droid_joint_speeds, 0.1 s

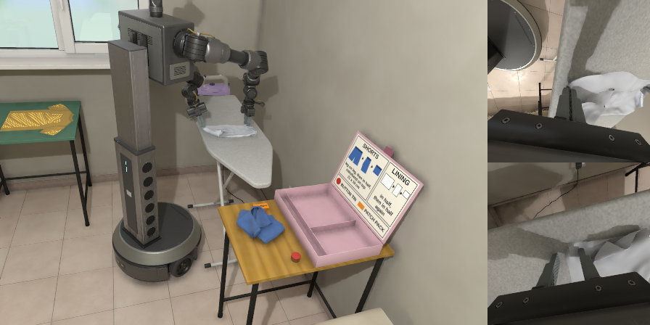R joints 77 15 -124 69 -50 0 -2, 550 -201 93, 0 0 -100, -50 -87 0, 37. L joints 65 -5 -124 106 -44 -48 64, 297 -72 109, 19 -35 -92, 81 -47 35, 2. Torso joints 945. Base. Camera -995 -1460 1049, 66 53 -53, 67 -74 9

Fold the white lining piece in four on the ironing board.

[0.00, 0.00, 0.00, 0.00, 0.00, 0.00, 0.00, 1.00, 0.00, 0.00, 0.00, 0.00, 0.00, 0.00, 0.00, 1.00, 0.000, 0.000, 0.000, 0.00]
